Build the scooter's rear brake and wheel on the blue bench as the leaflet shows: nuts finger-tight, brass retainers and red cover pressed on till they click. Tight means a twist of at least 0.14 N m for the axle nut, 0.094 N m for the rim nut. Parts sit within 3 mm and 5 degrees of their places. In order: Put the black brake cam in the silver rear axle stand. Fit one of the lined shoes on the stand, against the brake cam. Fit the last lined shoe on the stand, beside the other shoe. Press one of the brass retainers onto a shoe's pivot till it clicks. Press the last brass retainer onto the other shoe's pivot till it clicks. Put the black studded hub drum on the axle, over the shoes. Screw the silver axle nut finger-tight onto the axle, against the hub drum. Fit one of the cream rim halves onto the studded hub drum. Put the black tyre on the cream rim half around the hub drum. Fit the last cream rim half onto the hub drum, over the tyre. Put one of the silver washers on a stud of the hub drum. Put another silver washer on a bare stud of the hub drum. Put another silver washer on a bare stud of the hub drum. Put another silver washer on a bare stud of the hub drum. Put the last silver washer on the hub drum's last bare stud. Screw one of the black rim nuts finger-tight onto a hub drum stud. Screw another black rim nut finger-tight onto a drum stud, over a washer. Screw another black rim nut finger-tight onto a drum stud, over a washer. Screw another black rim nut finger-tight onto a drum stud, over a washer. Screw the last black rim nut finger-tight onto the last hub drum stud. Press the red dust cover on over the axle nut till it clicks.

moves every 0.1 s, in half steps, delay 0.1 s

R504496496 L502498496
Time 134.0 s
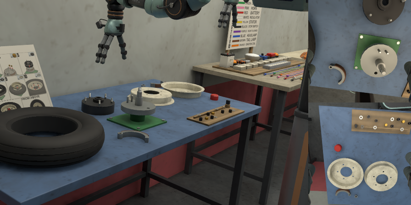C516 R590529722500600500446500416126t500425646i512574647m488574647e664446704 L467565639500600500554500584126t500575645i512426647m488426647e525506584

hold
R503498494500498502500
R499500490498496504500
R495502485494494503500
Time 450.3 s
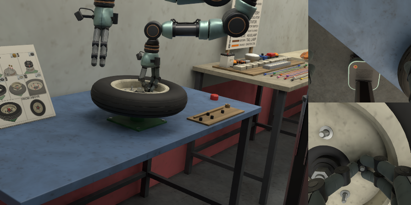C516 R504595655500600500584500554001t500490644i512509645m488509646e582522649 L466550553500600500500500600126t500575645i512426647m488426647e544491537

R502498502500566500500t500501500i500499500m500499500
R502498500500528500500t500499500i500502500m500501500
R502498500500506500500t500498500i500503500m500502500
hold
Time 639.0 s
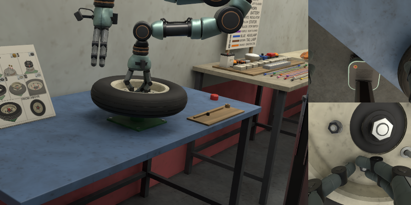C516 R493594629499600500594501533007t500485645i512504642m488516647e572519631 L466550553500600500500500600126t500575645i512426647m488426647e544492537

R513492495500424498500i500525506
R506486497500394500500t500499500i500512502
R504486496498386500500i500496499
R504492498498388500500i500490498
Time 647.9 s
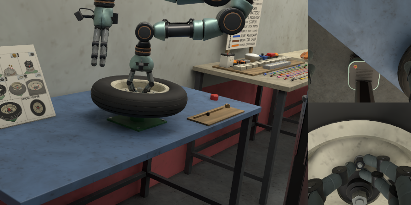C516 R495595631499600500400499497006t500487646i512513647m488506646e574520632 L466550553500600500500500600126t500575645i512426647m488426647e544491537

R504496500t500525486i500480490m500484491
Rt500522487m500488493
R502496500t500522488i500478490m500491495
R502496500
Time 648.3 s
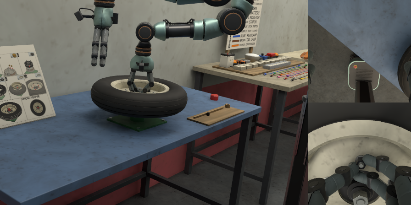C516 R496595631499600500400499497000t500491644i512512647m488497641e575520633 L466550553500600500500500600126t500575645i512426647m488426647e544491537

R502496500502508500500t500521489
R502496500502518500500
R504496498500522500500
R504496498500520500500
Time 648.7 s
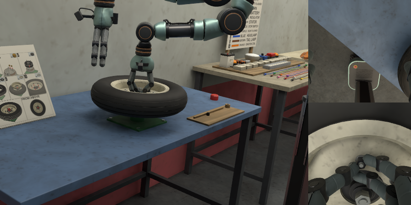C516 R496595631499600500400499507000t500491644i512513647m488497641e575520632 L466550553500600500500500600126t500575645i512426647m488426647e544491537

R502496500500514500500
hold
hold
R502496500500514500500
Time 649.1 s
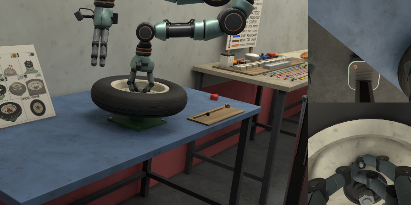C516 R496595631499600500401499513000t500491644i512513647m488497641e575520632 L466550553500600500500500600126t500575645i512426647m488426647e544491537

R502496500500528500500i500477488
R504496500500536500500
R504496500500536500500
R504496500500536500500
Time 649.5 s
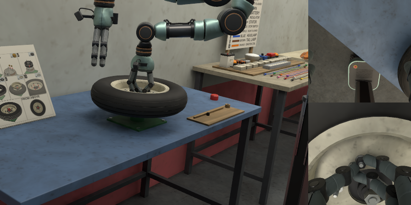C516 R496595631499600500406499534000t500491644i512512647m488497641e575520632 L466550553500600500500500600126t500575645i512426647m488426647e544492537

R504496500500534500500
R504496500500522500500
hold
hold
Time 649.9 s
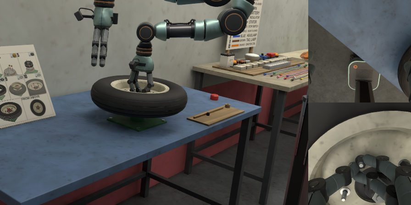C516 R496595630499600500412499548000t500491645i512512647m488497641e575520632 L466550553500600500500500600126t500575645i512426647m488426647e544492537

R502496500500516500500
R504496500500532500500
R504496500500540500500
R504496500500538500500
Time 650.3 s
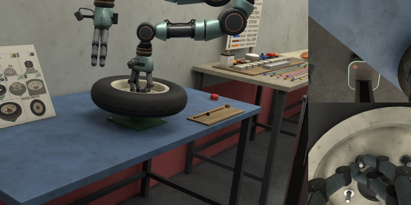C516 R497595630499600500422500563000t500491645i512512647m488497641e576520632 L466550553500600500500500600126t500575645i512426647m488426647e544492537

R504496500500524500500
hold
hold
R504496500500508500500
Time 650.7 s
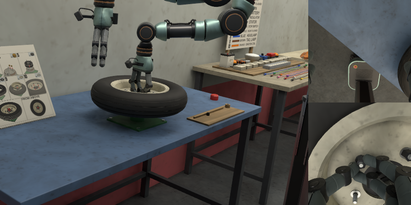C516 R497595630499600500429500571000t500491645i512512647m488497641e576520632 L466550553500600500500500600126t500575645i512426647m488426647e544492537

R504496500500514500500
R504496500500516500500
R504496500500514500500
hold
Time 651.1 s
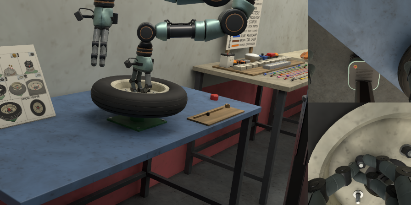C516 R497595630499600500436500577000t500491645i512512647m488497641e576520632 L466550553500600500500500600126t500575645i512426647m488426647e544492537

hold
hold
R504496502500502498500t500511495i500488495m500496498
Rt500499500i500499500m500499500
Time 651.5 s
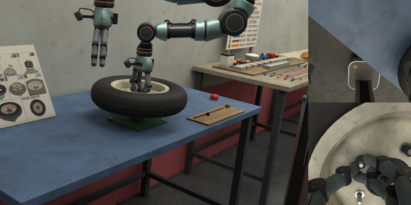C516 R497595630499600500437500578000t500491645i512513647m488497642e576520632 L466550553500600500500500600126t500575645i512426647m488426647e544492537

R504496502502502500500t500498500i500501500m500502500
R504498500t500498500i500503500m500503500
Rt500498499i500504499m500504500
R502498498t500497499m500504500
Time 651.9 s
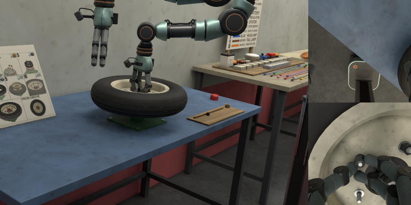C516 R497595630499600500438499578003t500488645i512516647m488500642e576520632 L466550553500600500500500600126t500575645i512426647m488426647e544492538

Ri500503499
Rt500498500i500501500m500508502
Rt500498501i500499500m500510503
R502494500t500498501m500511504
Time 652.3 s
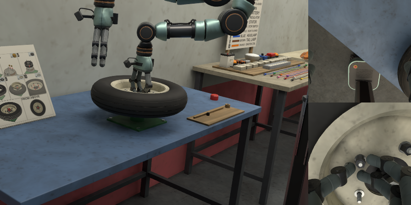C516 R497595630499600500438499579010t500485645i512518646m488506643e576520632 L466550553500600500500500600126t500575645i512426647m488426647e544491537

R504490500t500498501m500508503
R504478500m500506502
R508466503500496500500
R533460517500478500500
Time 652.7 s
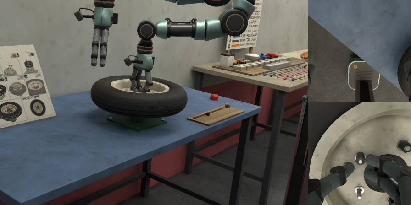C516 R497591630499600500437499578015t500484645i512516646m488515646e577521632 L466550553500600500500500600126t500575645i512426647m488426647e544491537

R561460536500456500500
R584464550500442500500
R589468555500436500500
R593478557500434498500
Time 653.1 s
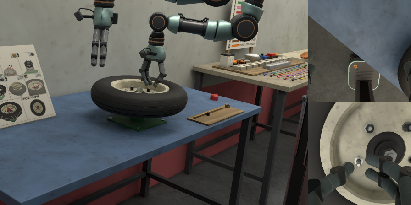C516 R512583640499600500413499550015t500483645i512516646m488515646e593526639 L466550553500600500500500600126t500575645i512426647m488426647e544492537

R591488557500434498500
R593494557500434498500
R593498557500436498500
R593498557500436498500
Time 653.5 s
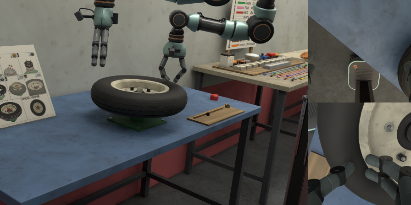C516 R530582652499600500400499505015t500483645i512516646m488515646e611525655 L466550553500600500500500600126t500575645i512426647m488426647e544491537

R595502557500434500500
R587518553500434500500
R580540548500434500500
R574558545500434498500
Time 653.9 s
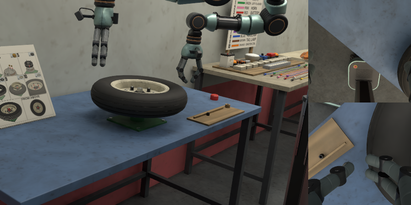C516 R549586663499600500409499458015t500483645i512516646m488515646e627515672 L466550554500600500500500600126t500575645i512426647m488426647e544491537

R568568541500436500500
R565574538500436500500
R567576538500434500500
R567574538502434500500
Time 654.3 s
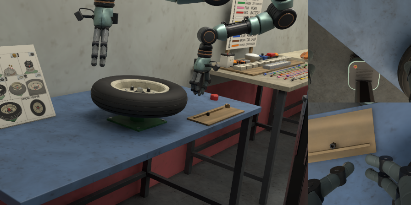C516 R562601672500600499438500422015t500483645i512516646m488515646e635510676 L466550553500600500500500600126t500575645i512426647m488426647e544491537

R565572538502436500500
R551558529500448500500
R540542522500462500500
R521522510500478502500
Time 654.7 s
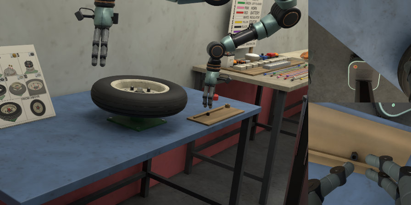C516 R573614679500600500471500404015t500483645i512516646m488515646e638509676 L466550554500600500500500600126t500575645i512426647m488426647e544491537

R508506503
hold
hold
hold
R502510498502500500500
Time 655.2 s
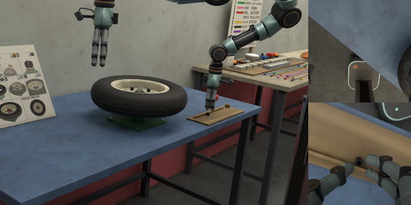C516 R574615679499600499474499403015t500483645i512516646m488515646e638509676 L466550553500600500500500600126t500575645i512426647m488426647e544491537

R502524500
R502530500
R500526498
R500516498
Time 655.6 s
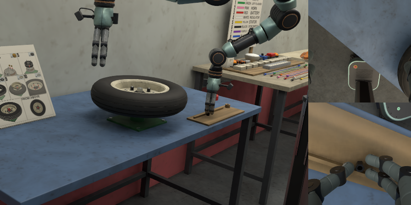C516 R574621679500600500475500403015t500483645i512516646m488515646e636512672 L466550553500600500500500600126t500575645i512426647m488426647e544491537

R500508498
Rt500499500
Rt500504500i500497500m500497500
R502498500500502500500i500496500m500496500
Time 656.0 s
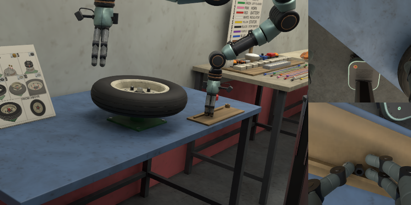C516 R574622679500600500474500403014t500484645i512516646m488515646e635513671 L466550553500600500500500600126t500575645i512426647m488426647e544491537

Rt500504500
Rt500505500i500496500m500496500
Rt500499500i500496500m500501500
Rt500499500i500496500
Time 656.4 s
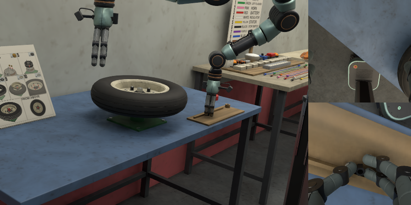C516 R574622680500600500474500404007t500488646i512511646m488513647e635513671 L466550553500600500500500600126t500575645i512426647m488426647e544491537

Ri500496501
Ri500496500
Ri500495500
Rt500503499i500498499m500498499
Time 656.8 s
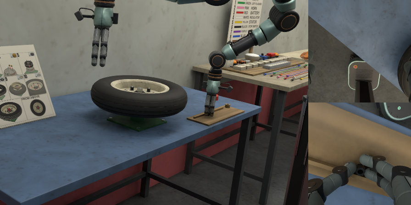C516 R574622680500600500474500404007t500486646i512507647m488514647e635513671 L466550553500600500500500600126t500575645i512426647m488426647e544491537

Rt500507497i500497498m500495498
R500496498t500511496i500495497m500492497
R500490498m500492497
R500480496t500507497m500491497
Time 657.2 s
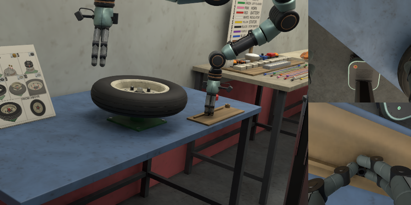C516 R574622680500600500474500404000t500491644i512502644m488514646e635513672 L466550553500600500500500600126t500575645i512426647m488426647e544491537

R497466494500494500500i500498499m500490497
R487452489500488500500
R464436478500470500500
R445424465500456500500
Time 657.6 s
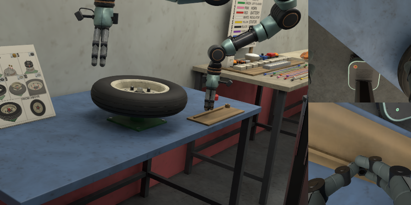C516 R570613677500600500484500401000t500491644i512502644m488514647e637510675 L466550554500600500500500600126t500575645i512426647m488426647e544491537

R432418457500446500500
R432416457500444498500
R432418457500446500500
R432418455500446500500
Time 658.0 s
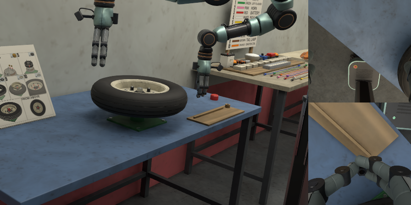C516 R556596669500600500522500403000t500491644i512502644m488514647e632512675 L466550553500600500500500600126t500575645i512426647m488426647e544491537

R432420455500444500500
R428428455500444500500
R418456450500446500500
R407480441500446500500
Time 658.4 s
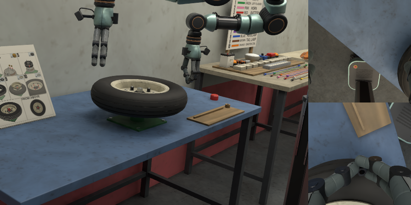C516 R540582660500600500558500419000t500491644i512502644m488514647e620520667 L466550554500600500500500600126t500575645i512426647m488426647e544491537

R402496436500444500500
R402500436500444500500
R407508441502444500500t500505498m500489496
R413518445502446500500
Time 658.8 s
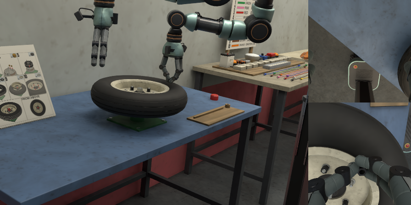C516 R520583647500600500585500448000t500491644i512502644m488514647e600526647 L466550553500600500500500600126t500575645i512426647m488426647e544491537

R434528458500456502500
R458530472500468502500
R485520489500482502500
hold
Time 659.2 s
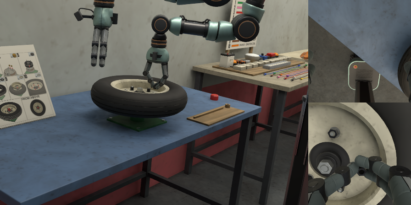C516 R509588641500600500595500470000t500490644i512502644m488513647e589525640 L466550553500600500500500600126t500575645i512426647m488426647e544492537

hold
hold
hold
R500500500500502496500
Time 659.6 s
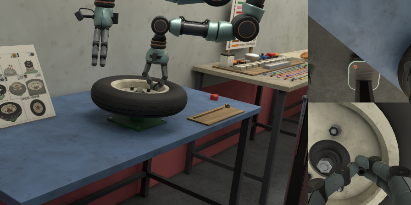C516 R510588641500600500596500471000t500490644i512502644m488513647e590525640 L466550553500600500500500600126t500575645i512426647m488426647e544491537

R498504500499502492500
R498504500497500490500
R500504500497500490500
R500506500
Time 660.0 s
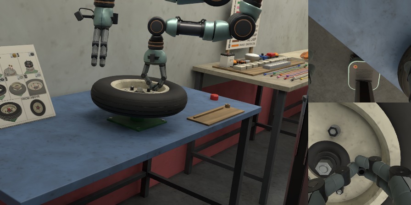C516 R509590641507600498595493470000t500490644i512502644m488513647e585524640 L466550553500600500500500600126t500575645i512426647m488426647e544491537

R502506500
R502508498
R502508498
R502506498
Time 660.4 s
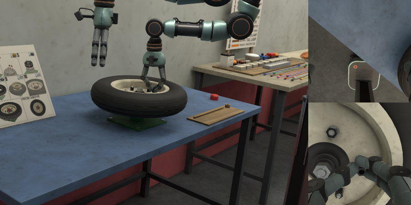C516 R509592641507600498595492470000t500490644i512502644m488513647e584523640 L466550553500600500500500600126t500575645i512426647m488426647e544491537

R502506500
R502508500
R502508500
hold
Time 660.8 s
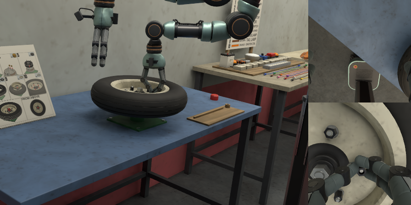C516 R509594641507600498595492470000t500490644i512502644m488513647e584523640 L466550553500600500500500600126t500575645i512426647m488426647e544491537

hold
Rm500489495
hold
R502498500500504500500
R504498498502524504500
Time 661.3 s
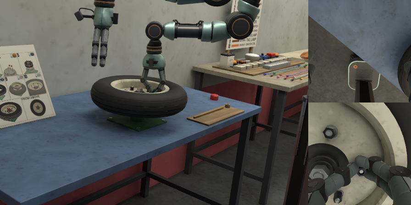C516 R509594641507600498595492469000t500490644i512502644m488513646e584523640 L466550553500600500500500600126t500575645i512426647m488426647e544491537

R506498499503546508500
R508498499505560509500
R508498497505566509500
R506498497506584505500
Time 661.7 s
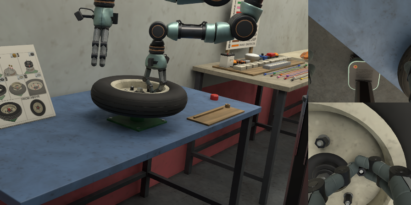C516 R510594641501600499576499436000t500490645i512501644m488513646e589525640 L466550553500600500500500600126t500575645i512426647m488426647e544491537

R507498495502606502500
R507498495500618500500
R505498494500620500500
R503498494500618500500
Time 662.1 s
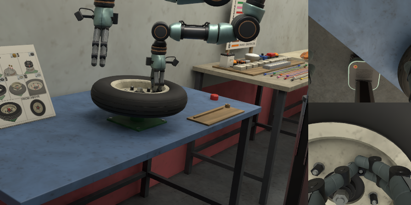C516 R511594640500600500508500400000t500490645i512501644m488513646e590525639 L466550553500600500500500600126t500575645i512426647m488426647e544491537

R503498492500618500500
R501498492500618500500
R499498494502618500500
R499498494502620500500
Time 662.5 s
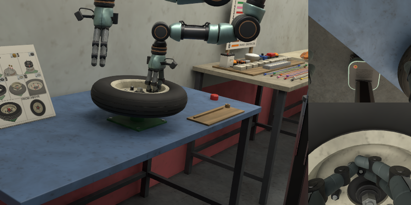C516 R511594638500600500432500427000t500490645i512501644m488512646e590525638 L466550553500600500500500600126t500575645i512426647m488426647e544491537

R496498496500622500500
R496498496500620502500
R496498498500620502500
R496498500500618500500
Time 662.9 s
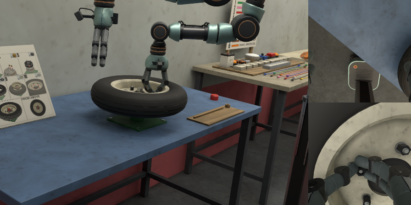C516 R510594637500600500400500504000t500490645i512501644m488512646e589525637 L466550553500600500500500600126t500575645i512426647m488426647e544491537

R496498502500620500500
R496498502500618500500
R496498502500618500500
R498498504500620500500
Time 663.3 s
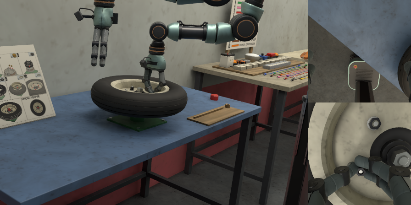C516 R508594638500600500436500577000t500490645i512501644m488512646e588524637 L466550553500600500500500600126t500575645i512426647m488426647e544491537

R497498506500620500500
R499498506500620500500
R501498506502620500500
R501498506502618500500
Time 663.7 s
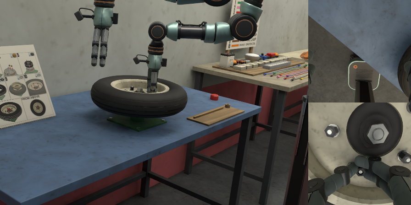C516 R508594639500600500516500599000t500489645i512501644m488512646e587524638 L466550553500600500500500600126t500575645i512426647m488426647e544491537

R503498506500620500500
R504498504500618502500
R506498505500618500500
R506498505500614500500t500506498i500499500m500491497
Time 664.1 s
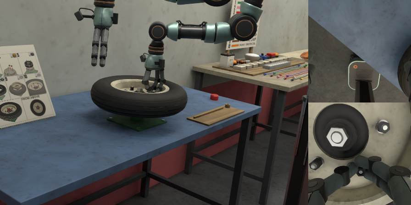C516 R508594640500600500584500554000t500489645i512501644m488512646e587524639 L466550553500600500500500600126t500575645i512426647m488426647e544491537

R506498503500584500500t500502499m500496499
R504498500502538500500t500499500i500501500m500501500
Rt500498500i500502500m500502500
R502498498500500500500t500496500i500504500m500504500
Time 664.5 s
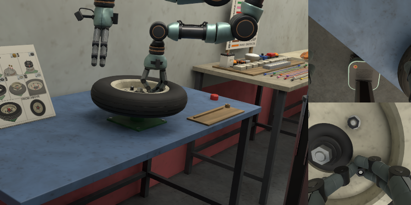C516 R509594641500600500598500519001t500489645i512501644m488513646e588524639 L466550553500600500500500600126t500575645i512426647m488426647e544491537

Ri500505500
R502498500t500497500i500509501m500502500
Ri500509502m500501500
R502498498500494500500m500500501
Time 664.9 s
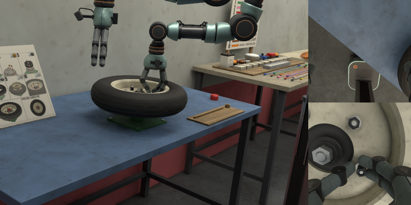C516 R508594641500600500598500519010t500485645i512509644m488515646e588524639 L466550553500600500500500600126t500575645i512426647m488426647e544491537

R502492496500454500500t500499501i500505502
R499486494500410500500
R499484494500388500500i500502501
R497486494500384500500i500502501
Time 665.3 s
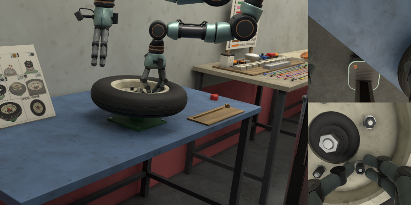C516 R508592640500600500576500565014t500484646i512514646m488515647e587524639 L466550553500600500500500600126t500575645i512426647m488426647e544491537

R501490494500380500500
R503496492500382500500t500501500i500500501m500499500
R505498492500382500500t500505498i500497499m500496499
R505498492498384500500t500501500i500499500m500499500
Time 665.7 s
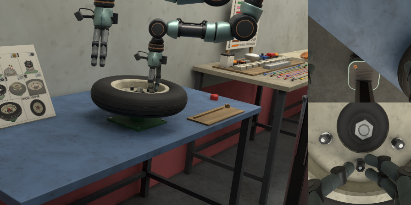C516 R508591639500600501502499600012t500485646i512514647m488514647e587524638 L466550553500600500500500600126t500575645i512426647m488426647e544491537

R507498495498382500500t500501500i500499500m500499500
R506498497500382500500
R508498497500382500500
R508498499500382500500
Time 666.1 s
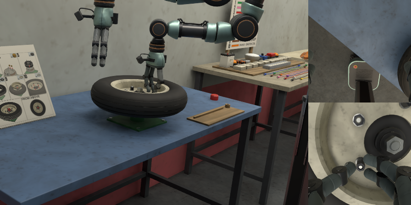C516 R509591638500600500427500568011t500486645i512513647m488514647e588525637 L466550553500600500500500600126t500575645i512426647m488426647e544491537

R506498501500384500500
R506498503500382500500
R506498503500380500500
R506498503500382500500
